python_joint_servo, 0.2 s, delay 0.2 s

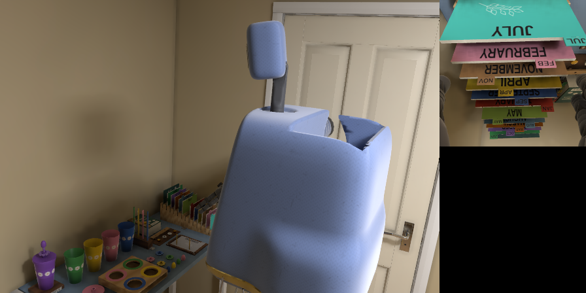R joints 69 86 -107 96 -13 -8 7, 700 -748 144, 64 2 -77, 4 100 6, 152, tips 0 -95 175, 15 93 176, -15 93 176. Torso joints 918. Base. Camera -346 992 1034, 48 -84 -26, -86 -51 6
arm.servo_j([1.207, 1.504, -1.868, 1.670, -0.218, -0.139, 0.122])
arm.gripper.move(0.152)
arm.move_thumb(0.000, -0.095, 0.175)
arm.move_index(0.015, 0.093, 0.176)
arm.move_middle(-0.015, 0.093, 0.176)
torso.move(0.918)
base.move(0.000, 0.000, 0.000)

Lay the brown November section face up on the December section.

arm.servo_j([1.196, 1.488, -1.870, 1.654, -0.205, -0.138, 0.124])
arm.move_thumb(0.000, -0.095, 0.176)
arm.move_index(0.015, 0.094, 0.176)
arm.move_middle(-0.015, 0.093, 0.177)
